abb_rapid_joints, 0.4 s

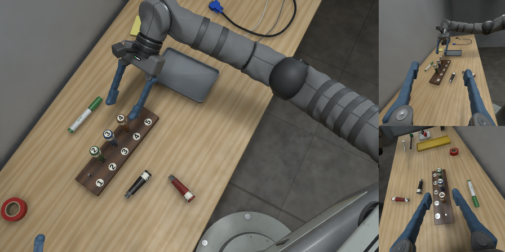R joints 67 -3 -46 53 -126 109 -103, 572 164 141, -31 69 -66, 91 41 0, 58. L joints -25 26 75 140 -96 103 -84, 289 381 260, 75 -61 -25, -66 -67 -34, 124. Camera 153 200 958, 32 -17 -93, -52 -86 -2
T_ROB_R: MoveAbsJ [67.0,-3.4,-46.2,52.8,-126.2,109.3,-102.7], vmax, fine, tool0;
T_ROB_R: g_MoveTo 58.0;
T_ROB_L: MoveAbsJ [-24.7,26.1,74.8,139.7,-95.8,103.3,-84.5], vmax, fine, tool0;
T_ROB_L: g_MoveTo 124.0;

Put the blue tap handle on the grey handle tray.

T_ROB_R: MoveAbsJ [65.7,-4.3,-46.5,53.2,-126.7,107.7,-101.7], vmax, fine, tool0;
